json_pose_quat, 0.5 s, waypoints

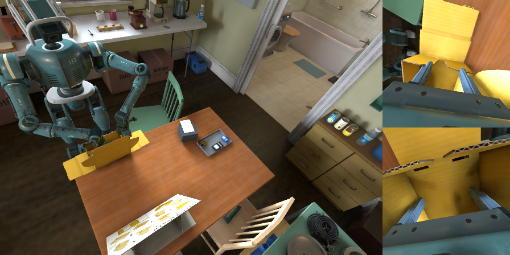R 477 29 15, 0 1 -100, -100 -6 0, 110. L 476 182 82, 1 0 -100, 100 4 1, 65. Base. Camera 1241 -14 1147, -47 45 -76, 55 82 16
{"right": {"position": [0.477, 0.029, 0.015], "rotation": [0.004, -0.727, 0.686, 0.003], "gripper": 0.110}, "left": {"position": [0.476, 0.182, 0.082], "rotation": [0.001, 0.693, 0.721, 0.003], "gripper": 0.065}, "base": [0.000, 0.000, 0.000]}

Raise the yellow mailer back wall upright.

{"right": {"position": [0.478, 0.028, 0.003], "rotation": [0.006, -0.721, 0.693, 0.000]}, "left": {"position": [0.477, 0.184, 0.068], "rotation": [0.019, 0.690, 0.723, 0.025], "gripper": 0.044}}
